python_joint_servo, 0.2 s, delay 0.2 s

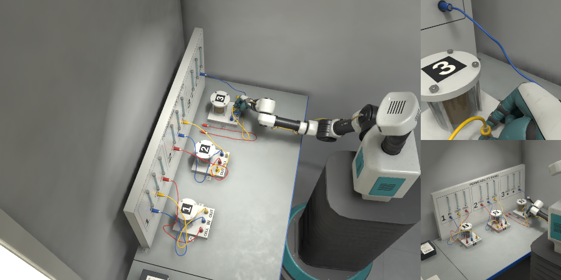R joints 19 21 82 -10 -55 91, 590 -449 56, 59 16 -79, 29 -96 2, 1, tips 15 36 125, 16 58 127, 7 46 62, -10 43 56, -22 42 51. Torso joints 312. Base. Camera 545 812 1762, 7 -53 -85, -99 -12 -1
arm.servo_j([0.338, 0.375, 1.429, -0.166, -0.965, 1.582])
arm.gripper.move(0.001)
arm.move_thumb(0.015, 0.036, 0.125)
arm.move_index(0.016, 0.058, 0.127)
arm.move_middle(0.007, 0.046, 0.062)
arm.move_ring(-0.010, 0.043, 0.056)
arm.move_little(-0.022, 0.042, 0.051)
torso.move(0.312)
base.move(0.000, 0.000, 0.000)

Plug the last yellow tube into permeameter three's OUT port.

arm.servo_j([0.335, 0.361, 1.387, -0.176, -0.938, 1.587])
arm.gripper.move(0.000)
arm.move_thumb(0.020, 0.069, 0.109)
arm.move_index(0.023, 0.024, 0.109)
arm.move_middle(0.007, 0.045, 0.063)
arm.move_ring(-0.010, 0.044, 0.055)
arm.move_little(-0.021, 0.042, 0.051)
